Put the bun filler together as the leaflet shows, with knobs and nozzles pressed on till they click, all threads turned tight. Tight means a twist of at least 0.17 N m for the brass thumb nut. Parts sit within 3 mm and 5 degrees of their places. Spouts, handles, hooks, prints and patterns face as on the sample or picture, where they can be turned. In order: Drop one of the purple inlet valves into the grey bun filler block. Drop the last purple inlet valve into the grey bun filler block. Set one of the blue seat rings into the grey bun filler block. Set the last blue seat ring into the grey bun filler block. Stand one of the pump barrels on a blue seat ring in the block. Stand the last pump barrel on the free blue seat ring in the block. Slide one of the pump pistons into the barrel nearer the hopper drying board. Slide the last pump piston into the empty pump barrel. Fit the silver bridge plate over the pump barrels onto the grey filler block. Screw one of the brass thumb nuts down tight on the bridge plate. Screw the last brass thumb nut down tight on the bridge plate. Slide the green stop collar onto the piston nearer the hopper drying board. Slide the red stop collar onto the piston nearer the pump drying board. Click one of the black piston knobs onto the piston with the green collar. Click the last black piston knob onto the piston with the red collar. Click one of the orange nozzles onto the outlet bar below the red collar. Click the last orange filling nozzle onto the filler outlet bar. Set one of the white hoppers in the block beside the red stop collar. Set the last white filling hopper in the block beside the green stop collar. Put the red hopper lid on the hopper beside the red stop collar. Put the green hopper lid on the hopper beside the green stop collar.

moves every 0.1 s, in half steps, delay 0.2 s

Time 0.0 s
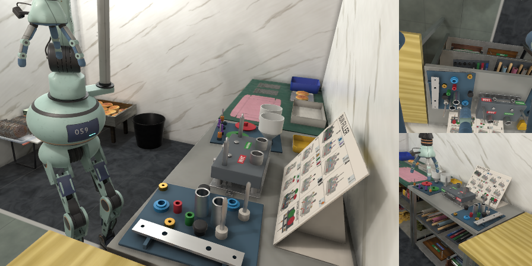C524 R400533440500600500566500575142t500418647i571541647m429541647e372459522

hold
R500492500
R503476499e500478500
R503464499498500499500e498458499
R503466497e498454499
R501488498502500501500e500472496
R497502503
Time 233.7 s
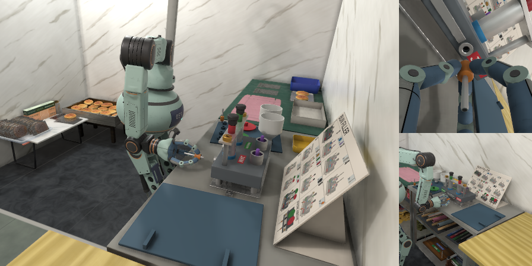C524 R504619466594500467471450418013t500486645i512507645m487507645e452532482

R532498488
R524498492
R517500494
R517500494
R518500492
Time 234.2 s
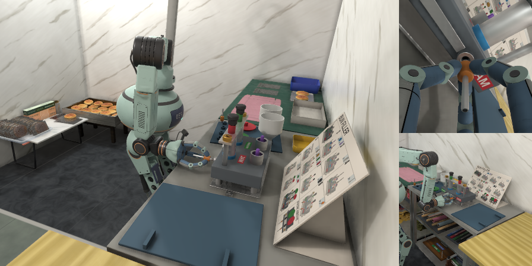C524 R512619463594500467471450418012t500486645i512507645m487507645e460532482

R520500492
R522500491
R525500490
R525500490t500525484i469482474
R526500488
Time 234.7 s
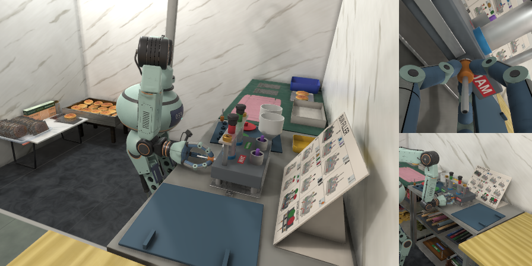C524 R515619463594500467471451418012t500486645i512507644m487507645e463532483

hold
hold
R514500492
R506500496
R501500498
R498500499
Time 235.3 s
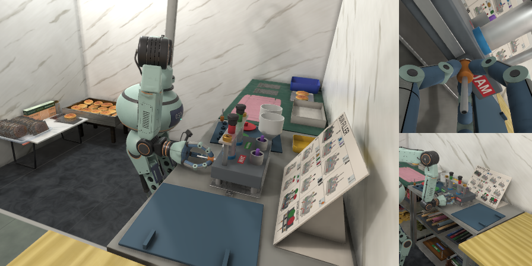C524 R515619463594500467471450418012t500486645i512506644m487507644e463532483

R498500499
hold
hold
R497500501
R496500500
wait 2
R498500499t500514493i483490489m518490489
Rt500500499i499500500m501500500
R496500500t500498500i502501500m498501500
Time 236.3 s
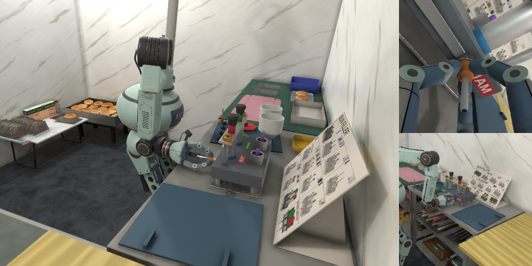C524 R514619463594500467471450418012t500486645i512506645m487507645e463532482

R493500502t500496500i503502500m497502500
R481500506t500495500i505504500m495503500
R465500513t500493501i507505501m495504501
R440494523t500495501i505504501
R422488531502500501500m497502501
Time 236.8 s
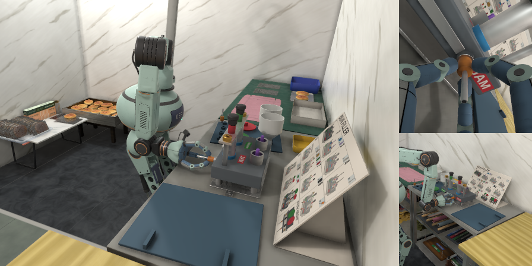C524 R510619464594500467471450418025t500479646i518510645m482510646e458532482

R423470542511506500500
R435454555522508499500
R470450574532494501500
R505452589535474504500
R522456596531454514500
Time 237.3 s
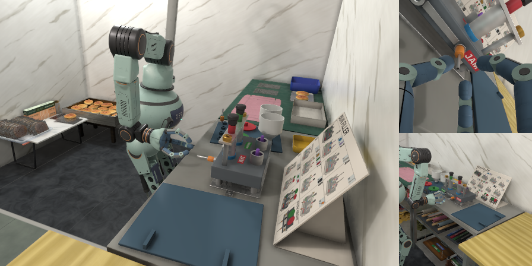C524 R493610477594506465470463412031t500476646i520512646m479512646e440521485

R529460594526440522500
R533460595519428535500
R535460596507420543500
R534460592492418550500
R535458594479414556500
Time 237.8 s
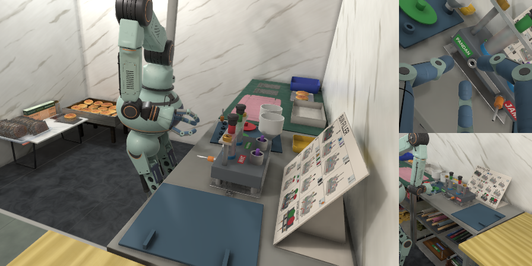C524 R501600505592534522529482406032t500476646i520512646m479512646e451492497

R536458597466410556500
R538460598455410552500
R539462600446410542500
R540466598444414530500
R540476598444414518500
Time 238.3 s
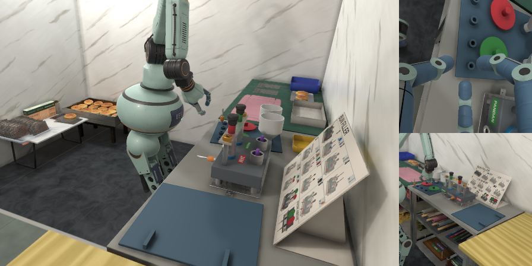C524 R509591532528581551593491464032t500476646i520512646m479512646e479461536

R540488594449420506500
R543502595454422498500
R550516600459420491500
R552528596468428488500
R551534592478436485500
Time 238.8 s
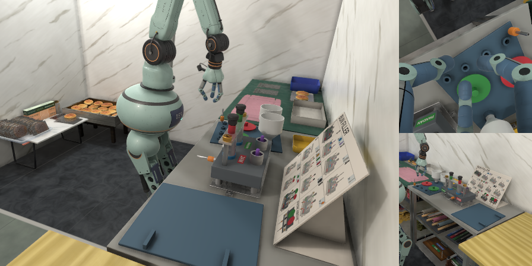C524 R520590558496599512590498543032t500476646i520512646m479512646e480453566

R550542589488446487500
R549548587495458492500
R538550565500472500500
R522546538502486505500
R511532517500494504500
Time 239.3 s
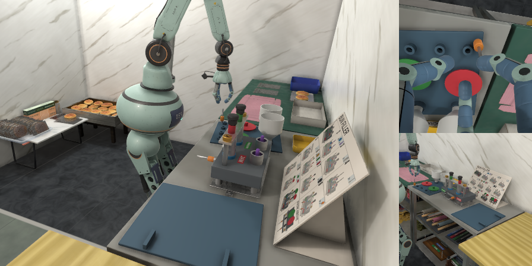C524 R534602581502600499561500579032t500476646i520512646m479512646e496459576

hold
hold
R498500499
hold
R500504500
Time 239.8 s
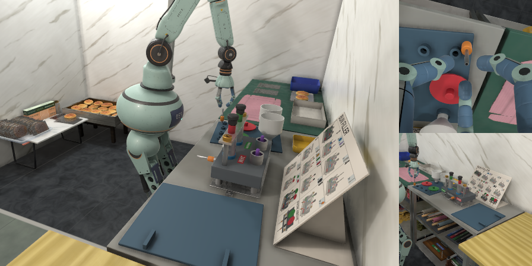C524 R535605583501600499560500580032t500476646i520512646m479512646e502462578

R500518500
R502534501502500501500
R504550500
R503558499
R502552501
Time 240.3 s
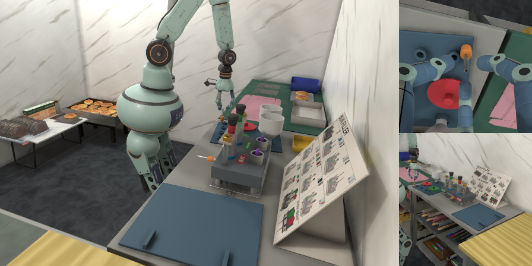C524 R535614583500600500560500580032t500476646i520512646m479512646e509467578

R499542502500500500500
R500530500
R502520501
R502510501
hold
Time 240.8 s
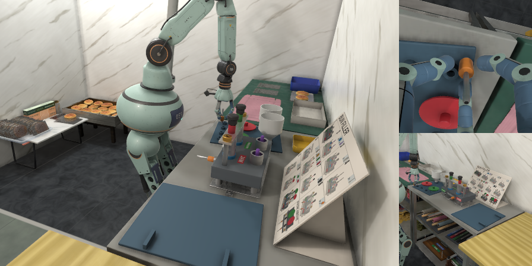C524 R535623583500600500560500580032t500476646i520512646m479512646e519475579

hold
R500500500t500502500i499499500m502499500
R500502500t500509500i493496500m508496500
Rt500505498i494496497m507496497
Rt500503500i498498500m503498500
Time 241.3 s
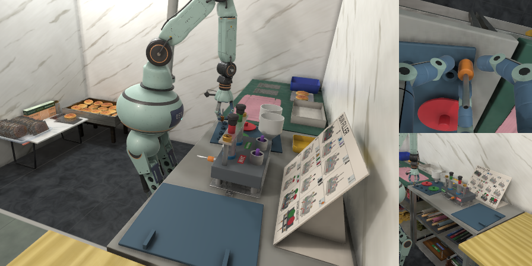C524 R535623583500600500560500580028t500479646i519511646m481511647e519475579

Rt500504501i497498501m504498501
Rt500502501i499500502m502499501
Rt500504501i497499501m504498501
Rt500503499i497498499m504498498
R500488500t500511495i487492492m514492492
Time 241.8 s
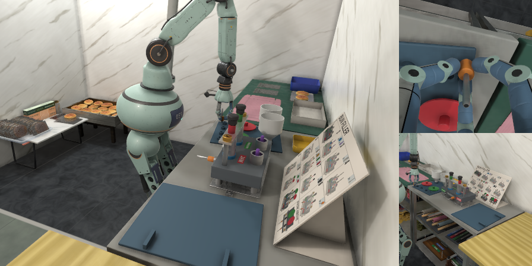C524 R536623583500600500560500580017t500484647i515509647m486508647e519475579

R501474498t500518490i478487485m523487484
R498456489501504498500t500521487i474485481m526485481
R493448472499510497500t500520488i475486483m525486482
R487456444500522506500
R483472421503532516500t500519489
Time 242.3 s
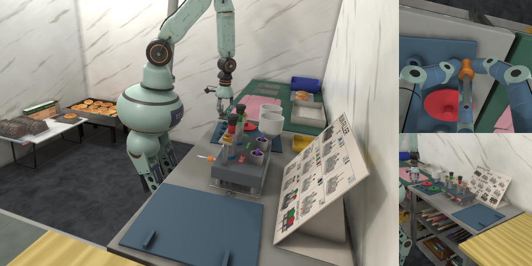C524 R535614580501600499563500578013t500487646i514508646m488507646e511468577

R485484420509538522500
R486490429516540525500
R486492435527542525500
R485492432535548520500
R482496434543552512500
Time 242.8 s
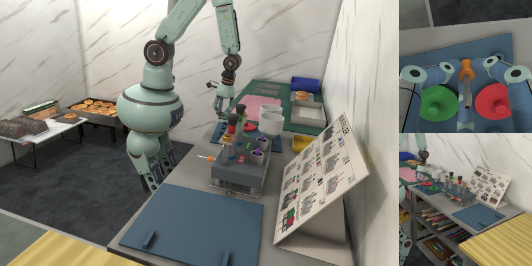C524 R530609560484597516586506551013t500487646i514508646m488507646e508468559

R480498433549558506500
R480500435553562494500
R478504434554566486500
R474506433556572476500
R473508436554574469500
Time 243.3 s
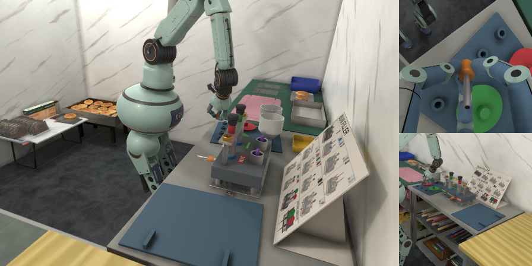C524 R525608543507577564600493497013t500487646i514508646m488507646e503479527

R472512438551582461500
R472516443545584459500
R473516447537586458500
R474516450525588460500
R475516448515588465500
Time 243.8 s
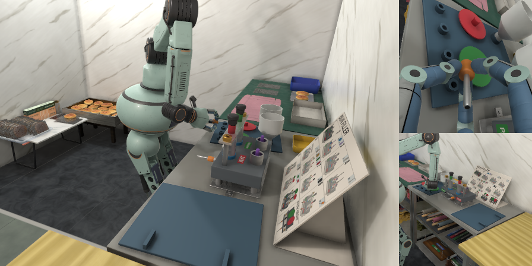C524 R520610526578530556562480424013t500487646i514508646m488507646e478505493

R477516449504584472500
R480514450492576482500
R482514446482568491500
R482520434469556497500
R483526425463542503500
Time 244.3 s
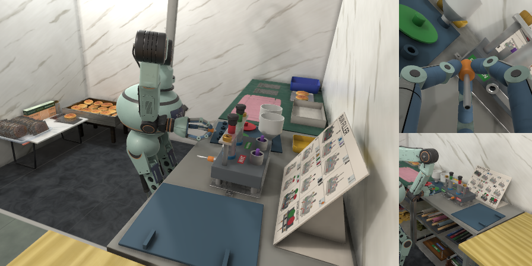C524 R514613509599506485487471405013t500487646i514508646m488507646e460531482

R495526438469522503500
R508522460479504499500
R511512481490498498500
hold
hold
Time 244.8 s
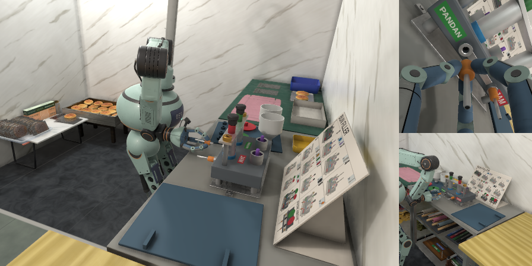C524 R512619494594500466470450419013t500487646i514508646m488507646e463540482

hold
R520502492500498500500t500522487i472483478m529485478
R540502485499498497500t500525484i468481474m532483474
R542500484i467481473m533482473
R533500487t500525483
R525500490
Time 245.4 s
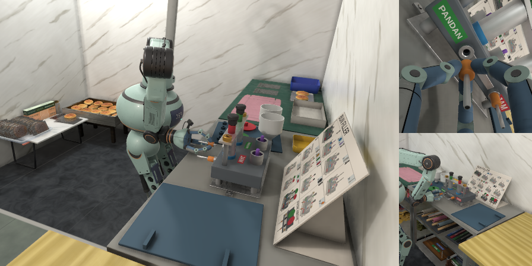C524 R518619492594499467471450419012t500487646i514508646m488507646e471539483

R522500493
R522500493
R525500490
R526500488
R526500488
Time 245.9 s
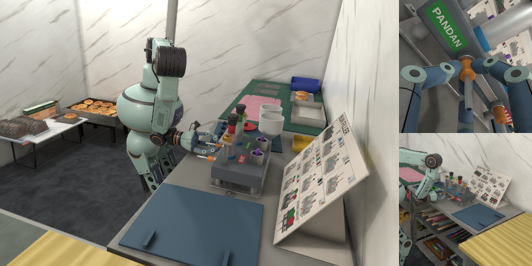C524 R524619490594498467471450418012t500487645i514508645m488507646e478538485

R526500488
hold
hold
R514500492
R506500496
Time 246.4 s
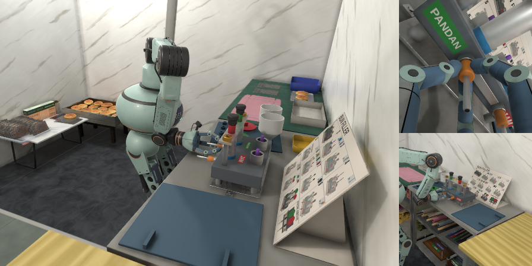C524 R525619490594498467470450418012t500487644i513507645m488506645e479538485

R501500498
R496500500
hold
hold
R496500500t500524486i470484477m529483476
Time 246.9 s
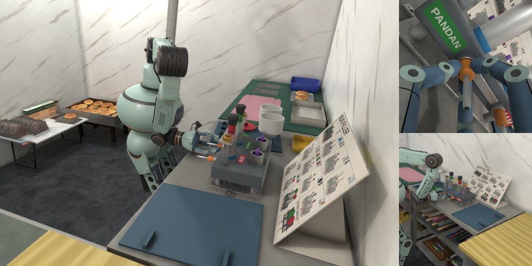C524 R524619490594498467471450419012t500486645i514507645m488506645e478538484

Rt500520489i475486482m525486481
Rt500523487i472484479m528484478
Rt500525484i469483475m531483474
Rt500527483i467482474m532482473
hold
Rt500521488i474486482m526486481
R498500499t500507497i490495495m510495495
Rt500499500i501500500m499500500
R496500500t500497500i503501500m497501500
R493500502t500495500i504502500m496502500
R483500506t500492500i506504500m492505500
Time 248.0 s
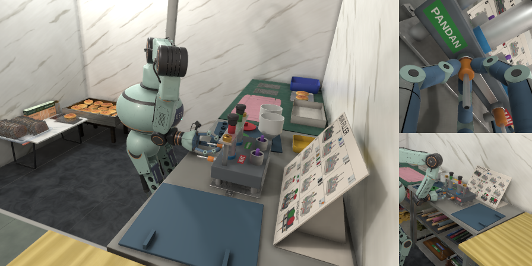C524 R524619490594498467471450419016t500484646i515508646m487507646e477538484

R468500512m493505500
R443496521i503503501
R424488527503500499500t500494501i505504501m494504501
R422466533513504499500t500483501i514509501m485509501
R435444536523506496500t500472500i524514500m476514500
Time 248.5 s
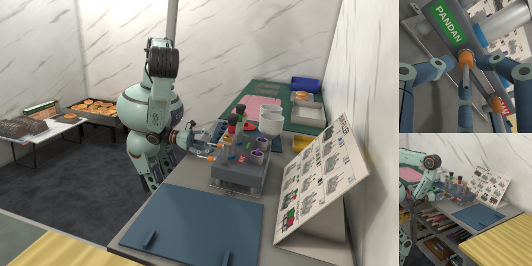C524 R514619494594499466470450418032t500476646i521512646m479512646e461539482

R468426535520484492500t500465500i531518500m469518500
R501418532514458490500t500471499i526515499m474515499
R516422525503438497500i517510499
R522426521493424508500m492505499
R525426520479416522500t500498500m497502500
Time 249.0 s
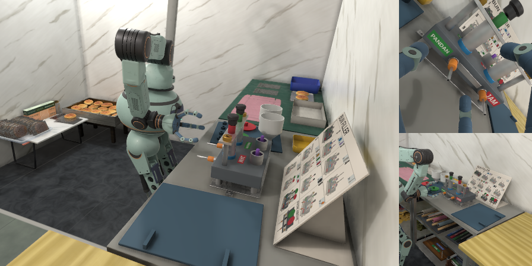C524 R504601503599499483484465408109t500436647i553531647m446531647e447517486

R528426521468414533500
R534428523459416542500
R538430523448418547500
R549436523441420549500
R561446525438424547500
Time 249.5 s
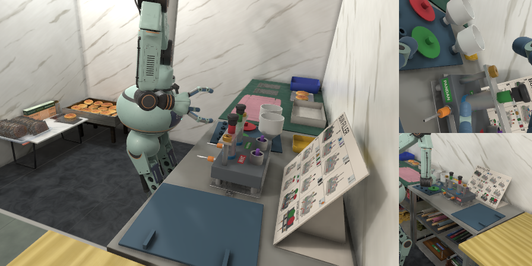C524 R511582511578534552562452438119t500432647i558533647m441534647e469476511

R572462525440430542500
R577476522439436537500
R578494519442446530500
R583504518442450525500
R581512517445458516500
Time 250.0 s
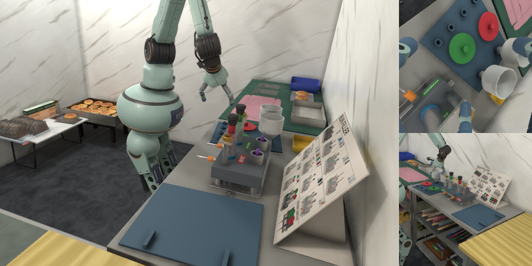C524 R528573517514587547595474519119t500432647i558533647m441534647e485460544

R585514517448460508500
R591518519459458495500
R604520520469454486500
R603522515485472488500
R606524514496490494500
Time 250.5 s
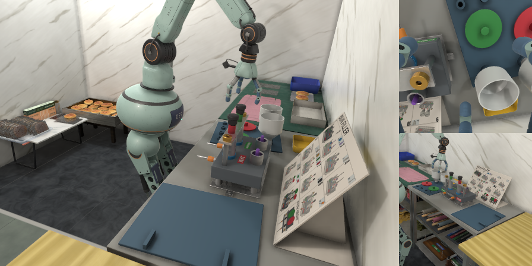C524 R552577521497600504579500562119t500432647i558533647m441534647e496462554

R602530512
R596534512
R567536508
R541536505
R516522502
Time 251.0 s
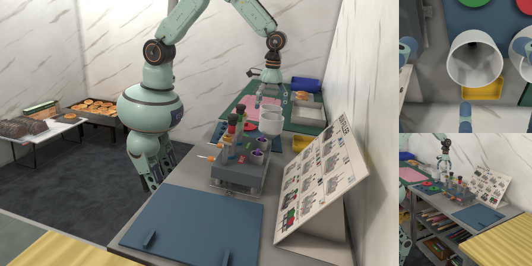C524 R580585525500600499573501568119t500432647i558533647m441534647e514474552

hold
R498502499
hold
hold
hold
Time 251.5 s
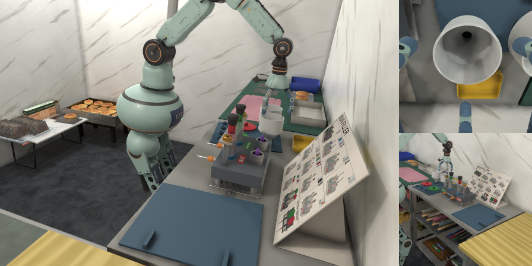C524 R583589525500600499573500568119t500432647i558533647m441534647e517477552

R500518500
R502538501
R504552501
R503554503501500503500
R501544503
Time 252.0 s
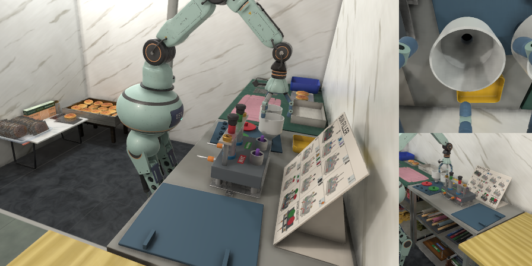C524 R583596525500600499573500568119t500432647i558533647m441534647e519480551

R500530500
R500514500
R500504500
hold
hold
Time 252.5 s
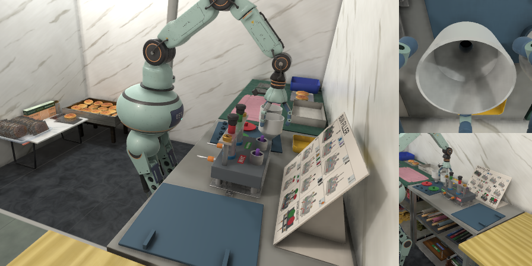C524 R584603525499600500573501568119t500432647i558533647m441534647e523484550

R500502500t500508500i490494500m510494500
R500504500
Rt500506500i496498500m509495500
Rt500506500i497498500
Rt500498500i496498500m503499500
Rt500502501i490494500m508496500
Rt500506501i484491500m515492500
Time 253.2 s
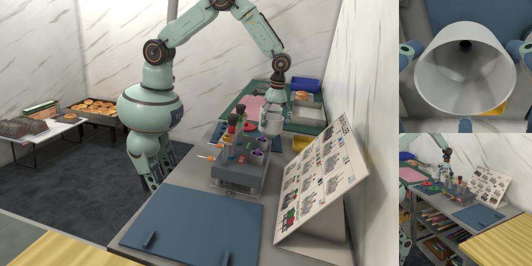C524 R584603525499600500573501568101t500441647i552529647m450529647e523484550

Rt500510500i482491499m517491499
Rt500509500
R500498500
R500488500
R499474497i484492499m515493499
R497452490t500507500i485493499m514493499
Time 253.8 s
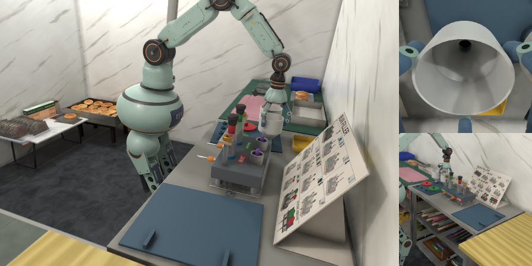C524 R584603525499600500573501568098t500441647i549527647m451527647e522483550

R492432480t500506500i486493499m513494499
R483426460i487494500
R476426438500502500500t500505501m512495500
R473432424i488495500m511495500
R469440418
